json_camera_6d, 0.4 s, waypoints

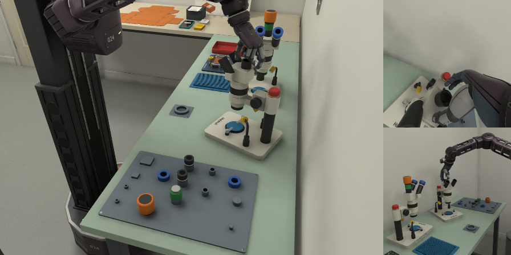R 169 -201 924, -12 76 64, 76 49 -43, 59, tips 12 3 104, 20 74 105, 5 75 105, -8 34 55, -18 32 49. Base. Camera 651, 0 -81 -59
{"arm": {"position": [0.169, -0.201, 0.924], "rotation": [0.636, -0.438, 0.635, 0.762, 0.488, -0.427], "gripper": 0.059, "thumb": [0.012, 0.003, 0.104], "index": [0.020, 0.074, 0.105], "middle": [0.005, 0.075, 0.105], "ring": [-0.008, 0.034, 0.055], "little": [-0.018, 0.032, 0.049]}, "base": [0.000, 0.000, 0.000]}

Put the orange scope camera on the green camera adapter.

{"arm": {"position": [0.169, -0.215, 0.912], "rotation": [0.636, -0.437, 0.635, 0.762, 0.488, -0.427], "gripper": 0.059, "thumb": [0.012, 0.003, 0.105], "index": [0.020, 0.075, 0.105], "middle": [0.005, 0.075, 0.105], "ring": [-0.008, 0.034, 0.056], "little": [-0.017, 0.032, 0.050]}, "base": [0.000, 0.000, 0.000]}
